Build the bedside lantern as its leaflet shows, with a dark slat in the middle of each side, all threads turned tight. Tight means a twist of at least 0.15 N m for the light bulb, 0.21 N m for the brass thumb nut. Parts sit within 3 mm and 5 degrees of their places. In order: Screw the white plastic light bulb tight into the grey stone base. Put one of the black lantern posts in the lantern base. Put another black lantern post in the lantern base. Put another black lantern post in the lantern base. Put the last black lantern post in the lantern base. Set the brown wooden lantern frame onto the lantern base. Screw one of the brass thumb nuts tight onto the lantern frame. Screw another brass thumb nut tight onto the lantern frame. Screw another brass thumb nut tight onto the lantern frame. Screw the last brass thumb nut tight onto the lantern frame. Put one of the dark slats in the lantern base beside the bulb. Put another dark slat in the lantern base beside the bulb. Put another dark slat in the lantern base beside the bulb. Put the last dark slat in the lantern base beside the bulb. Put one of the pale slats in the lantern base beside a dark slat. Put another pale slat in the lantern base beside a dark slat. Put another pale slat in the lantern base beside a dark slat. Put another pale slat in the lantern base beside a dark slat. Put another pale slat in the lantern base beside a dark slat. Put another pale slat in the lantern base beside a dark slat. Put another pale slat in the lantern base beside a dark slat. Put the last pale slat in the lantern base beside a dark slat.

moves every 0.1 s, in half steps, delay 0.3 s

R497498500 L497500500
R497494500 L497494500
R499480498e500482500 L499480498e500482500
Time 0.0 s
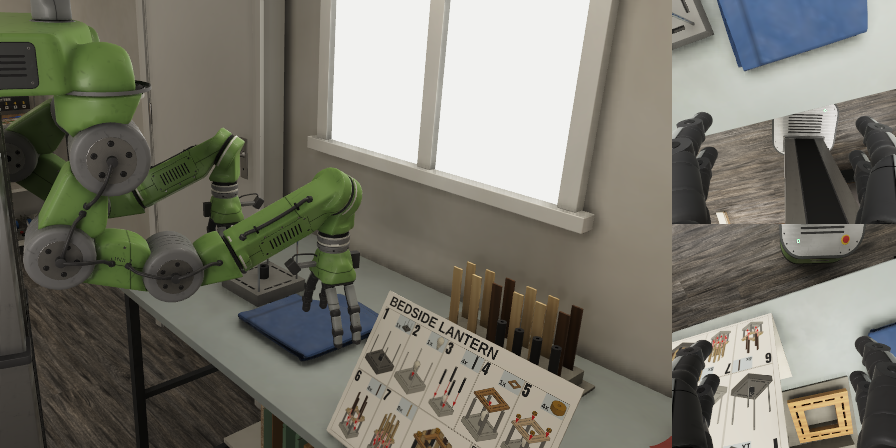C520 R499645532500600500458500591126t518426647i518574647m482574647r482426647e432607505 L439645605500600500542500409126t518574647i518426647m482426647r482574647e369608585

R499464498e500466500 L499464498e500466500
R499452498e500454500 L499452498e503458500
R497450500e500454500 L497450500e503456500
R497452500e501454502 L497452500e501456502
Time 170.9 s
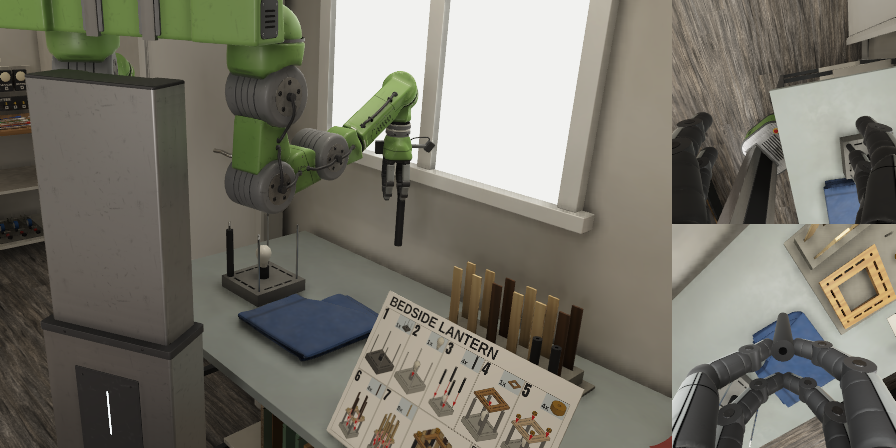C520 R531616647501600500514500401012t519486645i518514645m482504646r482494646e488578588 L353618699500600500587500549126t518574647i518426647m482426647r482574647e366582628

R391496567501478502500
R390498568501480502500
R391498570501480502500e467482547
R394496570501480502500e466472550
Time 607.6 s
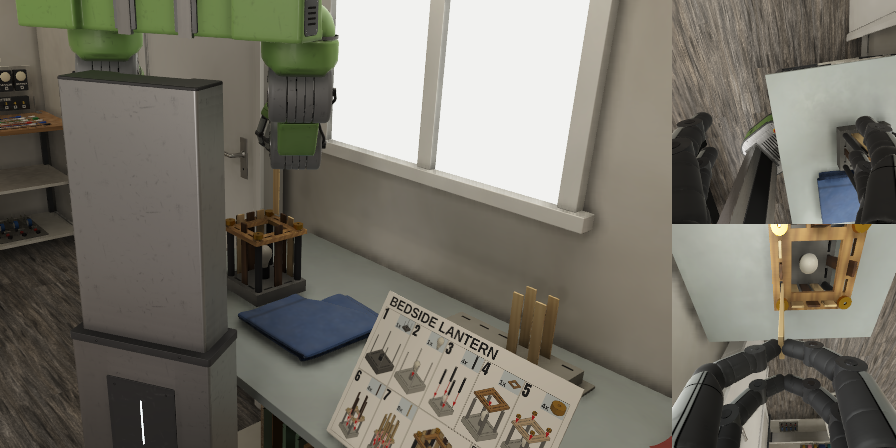C520 R456604705483597519425499434000t518491644i518506644m482505643r482495643e474576623 L362617691501600500585500553126t518574647i518426647m482426647r482574647e378582620

R502508496
R502508496
R502508496
R503510497
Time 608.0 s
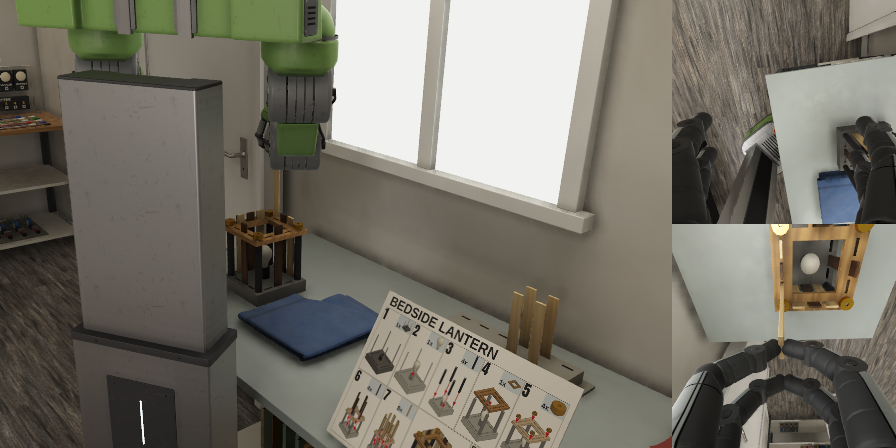C520 R456606705483597519425500434000t518491644i518506644m482505643r482495643e474577622 L362617691501600500585500553126t518574647i518426647m482426647r482574647e378582620

R503510497
R502508496
R502506496
hold
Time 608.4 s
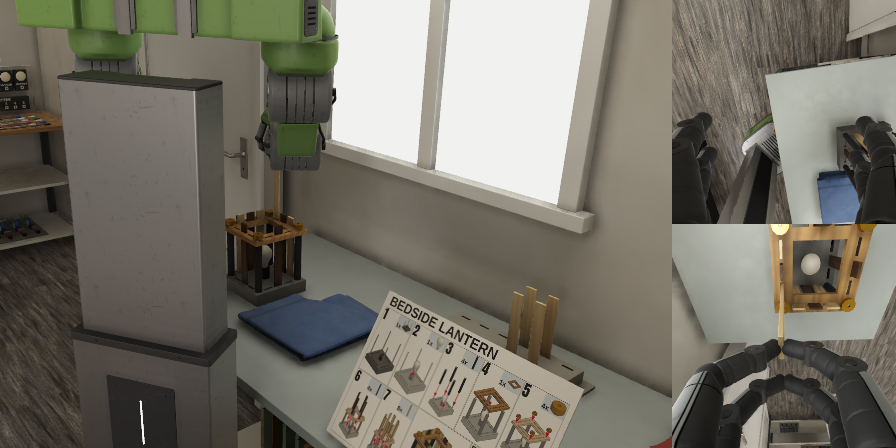C520 R456609705483597519425500434000t518491644i518506644m482505643r482495643e474578622 L362617691501600500585500553126t518574647i518426647m482426647r482574647e378582620

hold
hold
R502522496
R500550494
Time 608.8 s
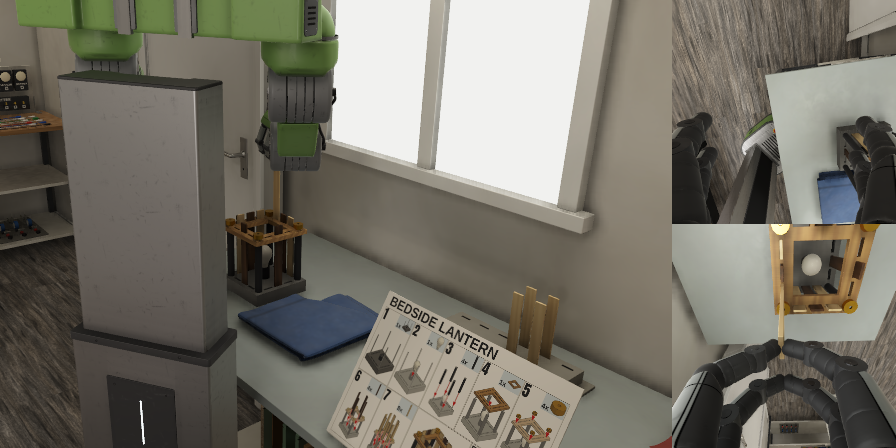C520 R456610705483597519425500434000t518491644i518506644m482505643r482495643e474579622 L362617691501600500585500553126t518574647i518426647m482426647r482574647e378582620

R500570494
R502578496
R503584495
R502580496
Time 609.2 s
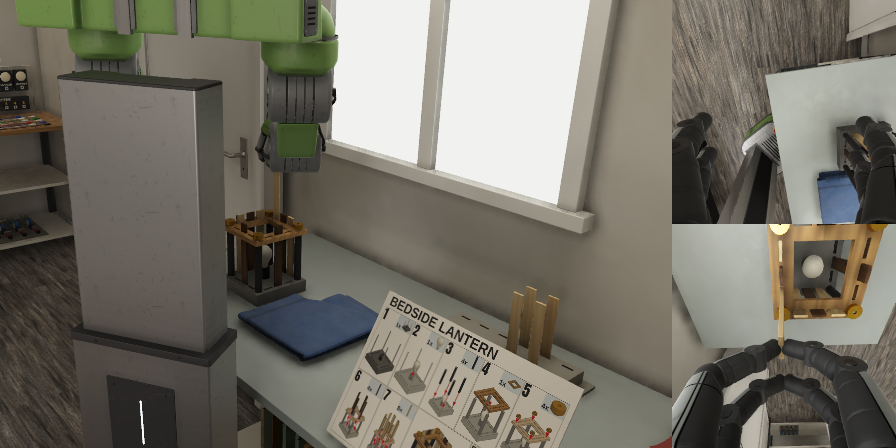C520 R456617705483597519425500434000t518491644i518506644m482505643r482495643e474582621 L362617691501600500585500553126t518574647i518426647m482426647r482574647e378582620

R502566496
R502552496
R502544496
R502540496
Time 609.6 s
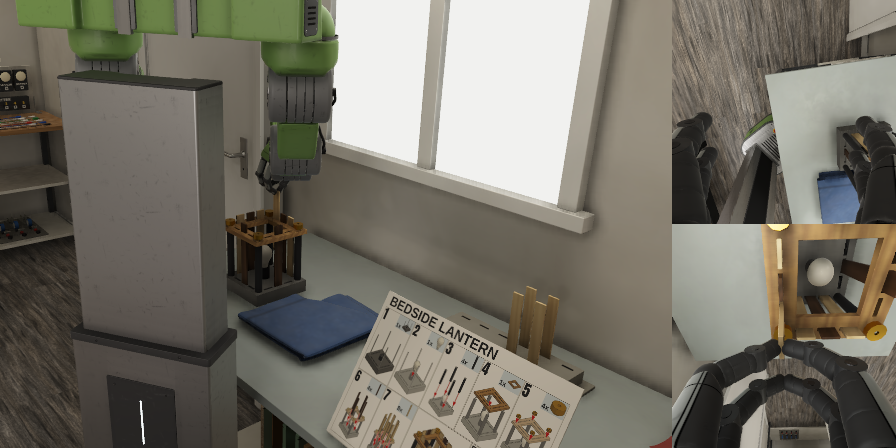C520 R456637704483597519425500434000t518491644i518506644m482505643r482495643e475591617 L362617691501600500585500553126t518574647i518426647m482426647r482574647e378582620

R502530496
R502518496
R502514496
R502512496
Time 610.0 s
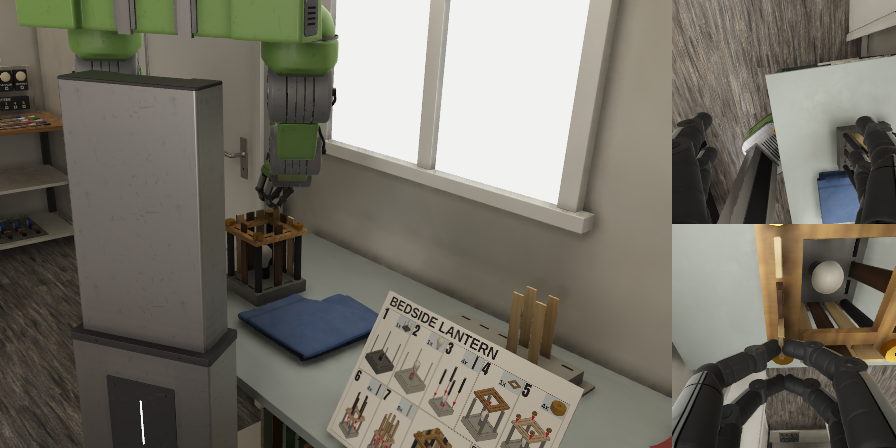C520 R456645704483597519425500434000t518491644i518506644m482505643r482495643e475593616 L362617691501600500585500553126t518574647i518426647m482426647r482574647e378582620

R502506496
hold
hold
hold
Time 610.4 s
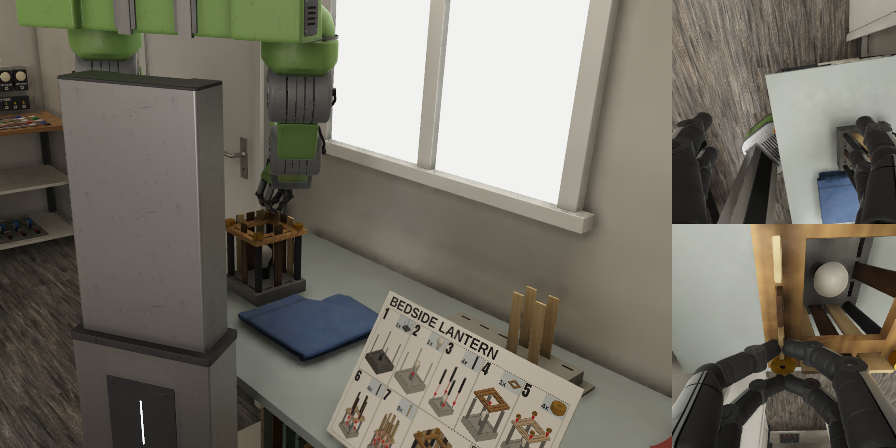C520 R456648704483597519425500434000t518491644i518506644m482505643r482495643e475594615 L362617691501600500585500553126t518574647i518426647m482426647r482574647e378582620

Rt500516491i500478487m500478487r500522487
Rt500506498i500492497m500492497r500508497
Rt500499500i500501500m500501500r500499500
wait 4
Rt500499500i500500499m500501500r500500499
hold
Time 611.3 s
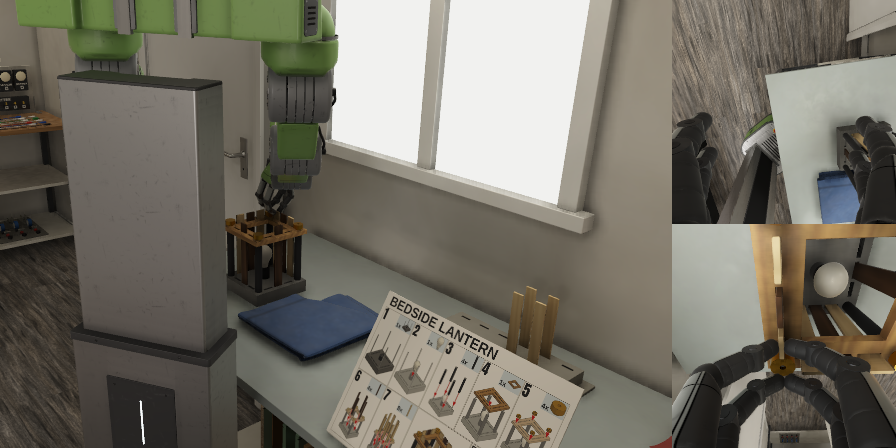C520 R456648704483597519425500434003t518489645i518508644m482507643r482493644e475594615 L362617691501600500585500553126t518574647i518426647m482426647r482574647e378582620

hold
Rt500500499
hold
Rm500499500
hold
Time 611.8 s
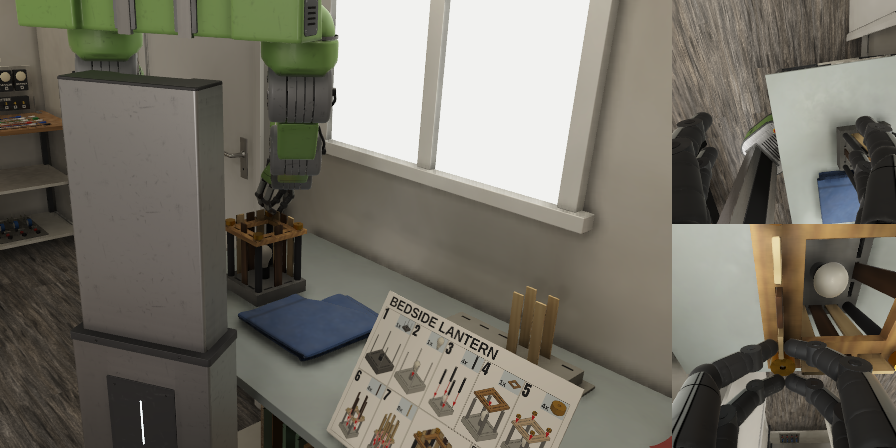C520 R456648704483597519425500434005t518488645i518508644m482508643r482493643e475594615 L362617691501600500585500553126t518574647i518426647m482426647r482574647e378582620

Rt500499501i500502501m500501500r500498501
hold
Rm500502500r500498501
Rt500498501i500505502m500505502r500494502
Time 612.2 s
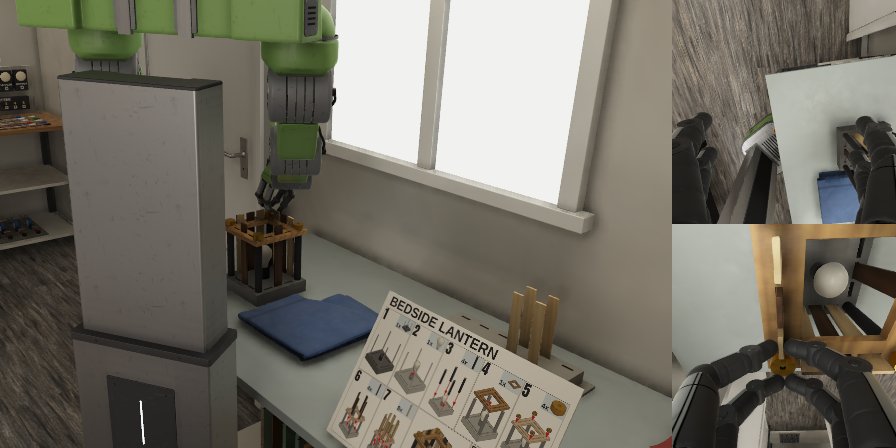C520 R456648704483597519425500434005t518488644i518508644m482508644r482493643e475594615 L362617691501600500585500553126t518574647i518426647m482426647r482574647e378582620

Rt500497501i500506501m500506502r500493502
Rt500497501i500506501m500506502r500493502
Ri500504501m500505501
R502492499t500497501i500504501m500506501r500496501
R502482499m500506502
